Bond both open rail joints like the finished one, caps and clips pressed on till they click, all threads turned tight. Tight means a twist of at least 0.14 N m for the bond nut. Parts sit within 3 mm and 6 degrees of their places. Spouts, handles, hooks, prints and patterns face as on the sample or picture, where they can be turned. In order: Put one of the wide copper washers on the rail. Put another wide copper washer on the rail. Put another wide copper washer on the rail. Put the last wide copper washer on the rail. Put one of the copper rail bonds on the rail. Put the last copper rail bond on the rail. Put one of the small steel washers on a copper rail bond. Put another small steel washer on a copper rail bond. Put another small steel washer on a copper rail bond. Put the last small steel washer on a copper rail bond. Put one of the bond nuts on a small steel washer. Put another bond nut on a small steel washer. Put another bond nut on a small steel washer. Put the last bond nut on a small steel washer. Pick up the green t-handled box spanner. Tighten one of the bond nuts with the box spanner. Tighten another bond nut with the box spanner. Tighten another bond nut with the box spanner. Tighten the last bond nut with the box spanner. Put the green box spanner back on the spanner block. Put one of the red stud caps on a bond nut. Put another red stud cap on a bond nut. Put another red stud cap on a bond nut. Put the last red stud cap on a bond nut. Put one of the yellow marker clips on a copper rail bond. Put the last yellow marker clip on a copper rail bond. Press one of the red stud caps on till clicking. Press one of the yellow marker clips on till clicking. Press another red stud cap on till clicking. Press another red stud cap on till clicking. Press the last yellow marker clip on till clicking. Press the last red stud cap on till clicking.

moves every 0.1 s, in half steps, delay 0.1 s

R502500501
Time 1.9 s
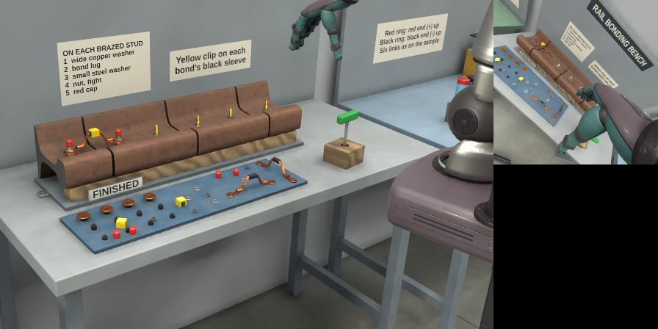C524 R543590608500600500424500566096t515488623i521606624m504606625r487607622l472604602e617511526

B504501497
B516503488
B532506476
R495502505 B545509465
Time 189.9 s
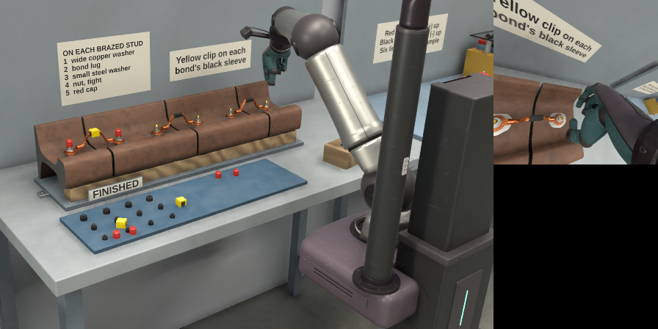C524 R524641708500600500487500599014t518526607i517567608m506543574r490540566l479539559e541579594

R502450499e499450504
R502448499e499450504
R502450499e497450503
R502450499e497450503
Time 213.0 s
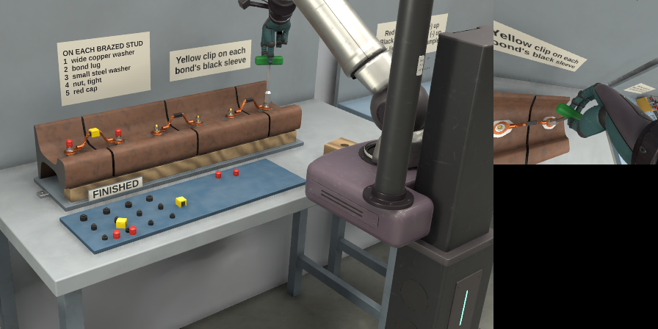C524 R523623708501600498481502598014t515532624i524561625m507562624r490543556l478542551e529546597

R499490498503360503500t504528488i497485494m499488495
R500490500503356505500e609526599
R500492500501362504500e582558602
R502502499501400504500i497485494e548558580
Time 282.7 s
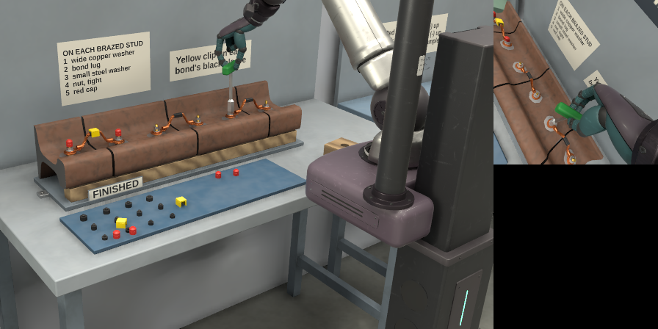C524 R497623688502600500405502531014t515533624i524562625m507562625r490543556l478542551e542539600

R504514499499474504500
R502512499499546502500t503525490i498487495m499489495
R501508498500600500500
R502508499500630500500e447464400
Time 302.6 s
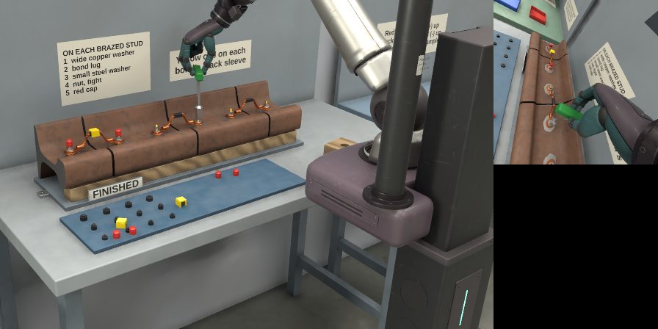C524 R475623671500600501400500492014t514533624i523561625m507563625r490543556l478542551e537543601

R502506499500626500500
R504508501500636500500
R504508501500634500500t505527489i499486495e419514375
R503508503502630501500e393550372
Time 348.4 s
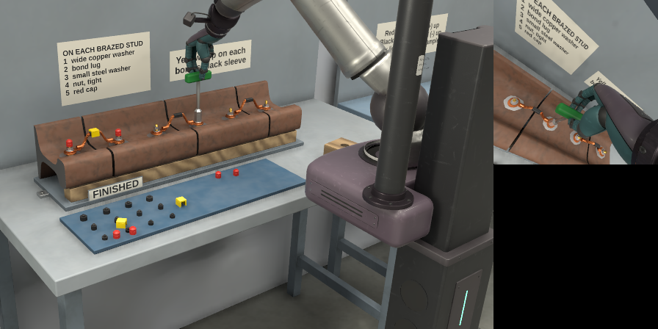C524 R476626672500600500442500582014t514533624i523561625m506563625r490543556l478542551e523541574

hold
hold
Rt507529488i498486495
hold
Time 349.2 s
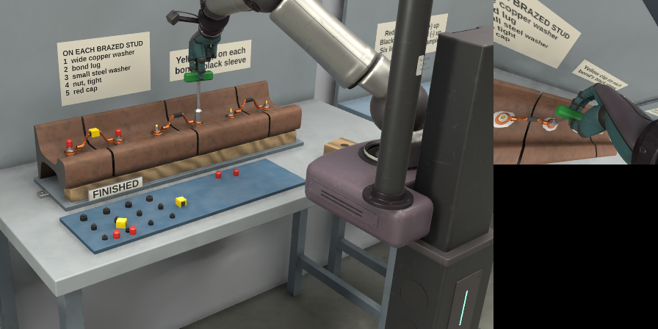C524 R476625672500600500473500596014t512533624i523560625m506563625r490543556l478542551e512551564

R501494498502542501500i499489496m499486493
Rm498485493
R504494499500506500500
Rt511527489m498484493
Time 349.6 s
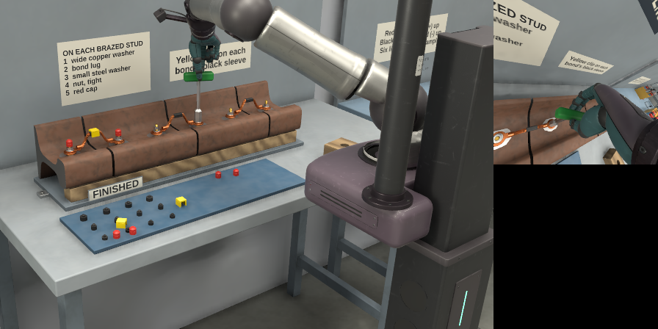C524 R475625672500600501503499600014t510533623i523559624m508564626r490543556l478542551e505562560

hold
hold
R504496501500516500500
R504496501499530502500t512527489
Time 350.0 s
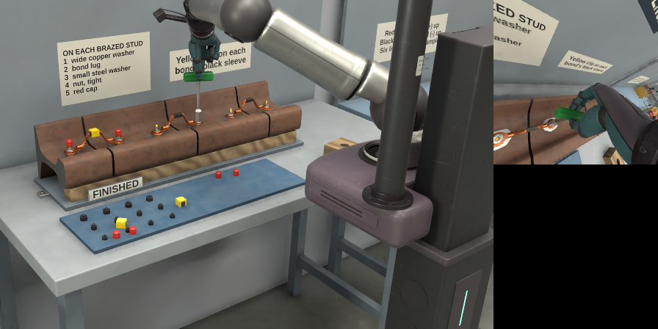C524 R475625672500600501504499600014t511533624i523560625m508564626r490543556l478542551e504563560

R504496501500542500500
R504496499500542500500
R504496499500532500500t513527489
hold
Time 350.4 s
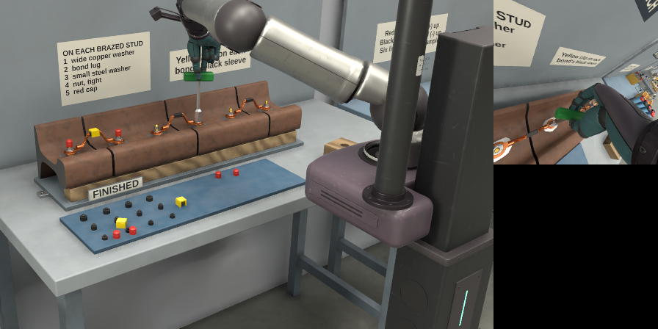C524 R475625672500600501522499597014t511533624i523559624m508564626r490543556l478542551e502569560

hold
Rt515527489
hold
hold
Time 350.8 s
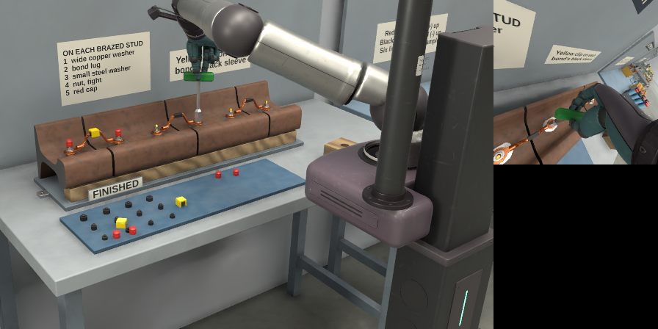C524 R475625672500600501529499596014t511533624i523559624m508564626r490543556l478542551e501570560

R504496499500514500500
R504496499500528500500t516527489i498491497m497483492
R504496501500538500500e486540521
R504496501500540500500
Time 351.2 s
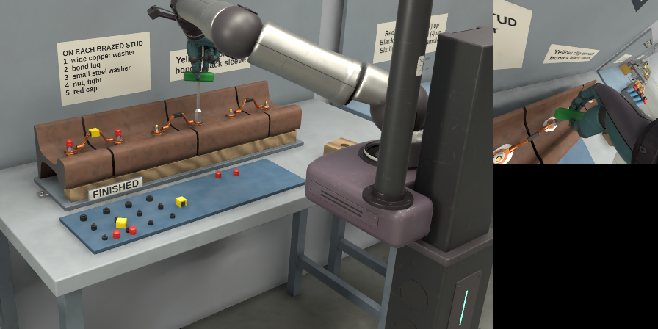C524 R475625672500600501534499594014t511532624i523559625m508564626r490543556l478542551e500572561

R504496501500528500500
R504496499
Rt517527489
hold
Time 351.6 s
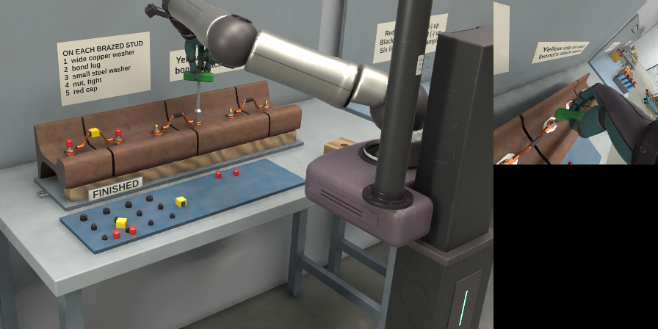C524 R475625672501600501549499587015t511532624i523559625m507564626r490543556l478542551e499576564

R504496499499504502500t517526489
Ri498492497
hold
R504496499500496500500t509514496i499496499m499491497
R504496499500482500500t500501500i501500500m500499500
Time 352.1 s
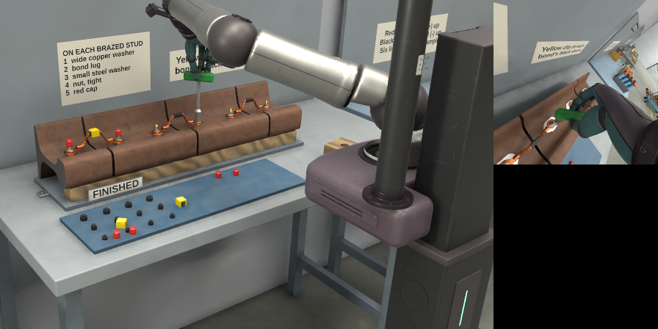C524 R476625672500600501550499587015t511532624i522559625m507564626r490543556l478542551e499576564

R502498499500470500500t500498500i501502500m500502500
R503500497500464500500t500496500i500504500m500504500
R503500497500460500500t502494500i500507500m500506499r500499502l500499501
R503502497501460498500t503495500m499504499r500500504l501497503
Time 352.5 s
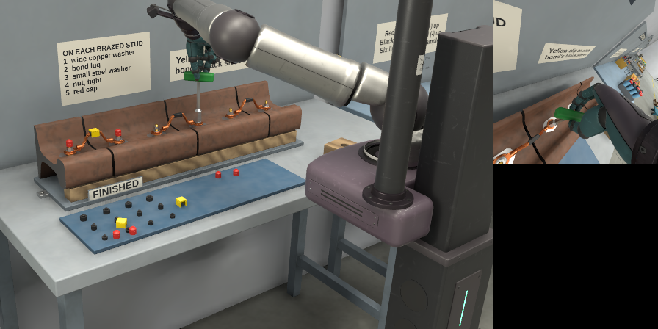C524 R476625672500600501537499593020t511529624i523561625m507567626r490543556l478542551e500573561

R503500497500466500500t503498500m499500499r500499504l500499504
R502500499500478500500i501502500m499498500r500497504l500499503
R502498499r500497504l500501504
Rt501500500r500499504l501499504
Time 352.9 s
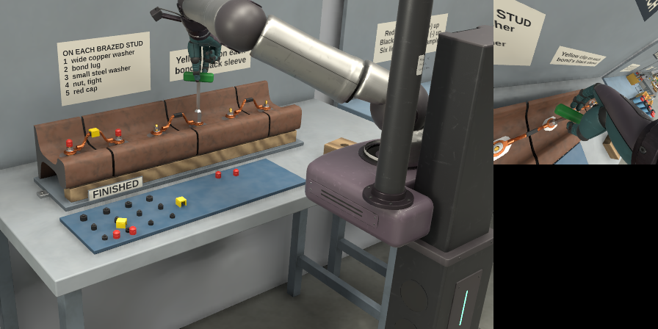C524 R476626671500600501518499598028t514525624i523567625m507569625r490542561l478540555e502567559

Rr500501503l501499504
Rr500500502
Rt500505500i500496500m500495500r500500502
Rt500509500i500491500
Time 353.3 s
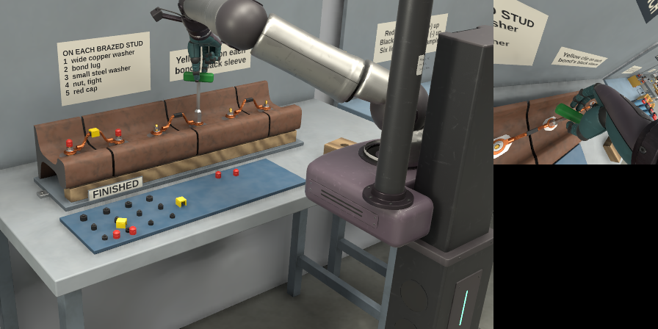C524 R476626671500600501516499599028t515525624i524568625m506568625r490540565l479539559e502567559

Rt500504500i500496500m500495500
Rt500504500i500496500m500495500
Rt501506498i499498499m500497498
Rt502520493i498491497m499492496r500500497l500501498
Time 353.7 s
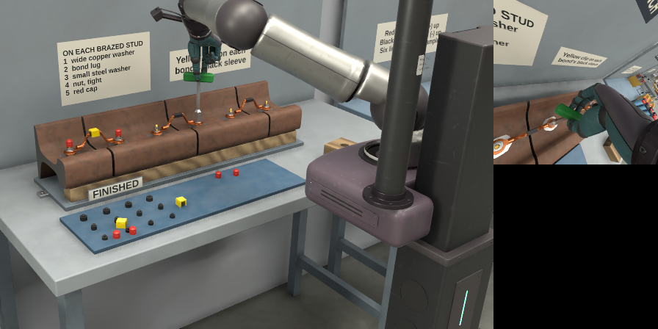C524 R476626671500600501517499599018t515530625i524562625m506563626r490540566l479539560e502567559

Rt504532486i497486495m499486493l501500497
Rt504533485i497484494m499484493r500500497l501500497
Ri498483493m499483492r500500497l501500497
Rr500500497
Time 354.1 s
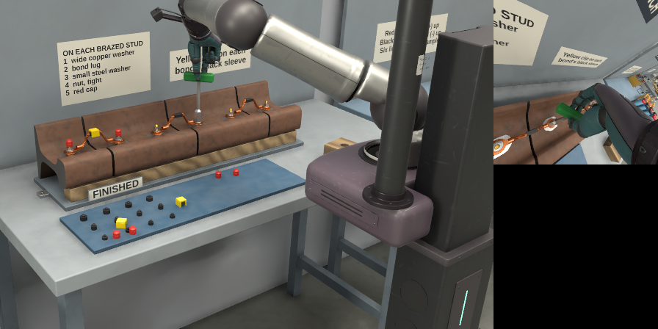C524 R476626671500600501516499599014t514533623i523562625m506563625r490540563l479539557e502567559

Rr500500497l500500498
Ri497484494r500500497l500500498
hold
Rr500501497l500501498
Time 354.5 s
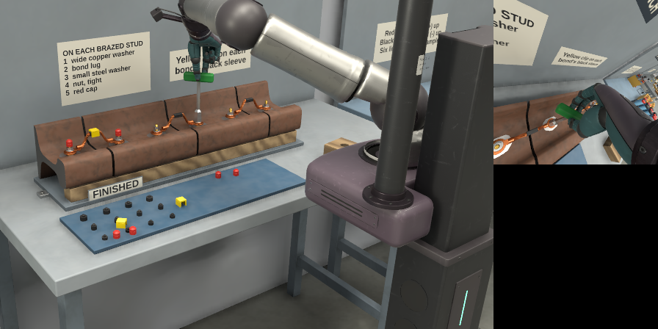C524 R476626671500600501516499599014t514533624i524561625m505562625r490540559l479539554e502567559

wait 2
Rr499501499l500501499
R504498501
hold
R504496501r500502499l500501499
hold
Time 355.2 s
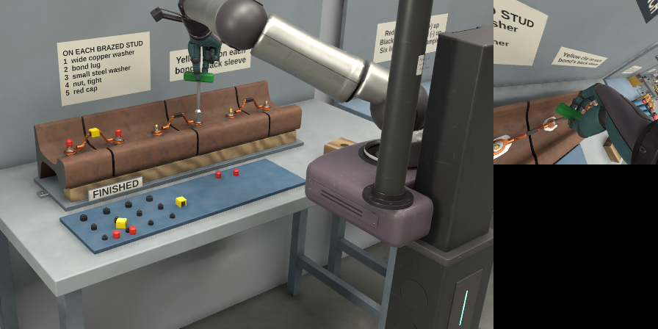C524 R476626672500600501516499599014t514533624i523561625m505562625r490542556l478541551e502567559

hold
R504484499
R504470499500498500500e502496501
R502460499500488500500
R502458499500478500500
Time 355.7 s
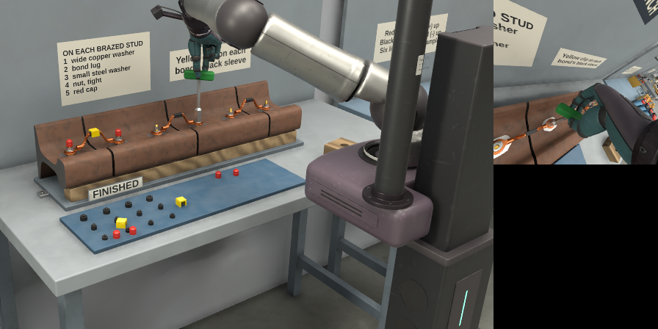C524 R476623672500600501516499599014t514533624i523561625m505562625r490543556l478542551e503566559

R499464496500466500500
R497468495500458500500
R492472492500454500500
R489474489500454500500t503531486
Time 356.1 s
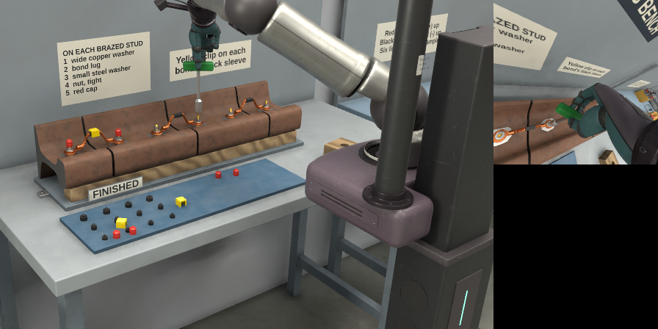C524 R475618671500600501496499600014t515533624i523561625m505562625r490543556l478542551e506559559

R483478485500454500500
R482482483500452500500
R480486482500452500500
R482490483500454500500
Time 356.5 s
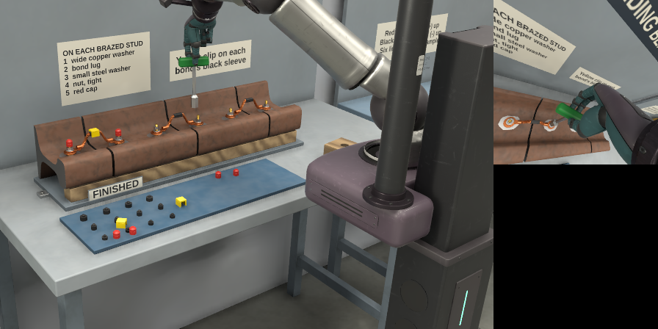C524 R472615669501600500469500595014t514533624i523561625m505562625r490543556l478542551e513549561

R480490482500454500500e537464523
R480492482499454502500e536468527
R479492480499452502500
R480494482499452502500
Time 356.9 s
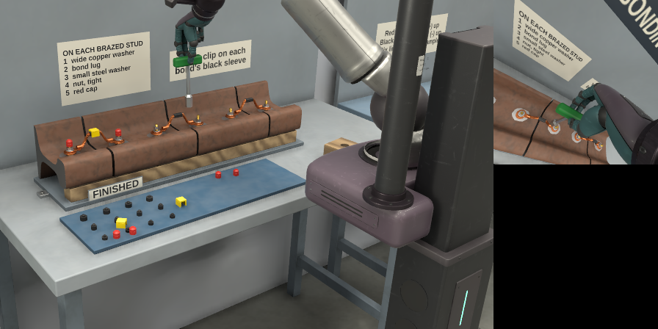C524 R468614666501600500445500584014t514533624i523561625m505562625r490543556l478542551e520543564

R478494481500452500500
R478494481500452500500
R479496480500454500500
R481496480499454502500
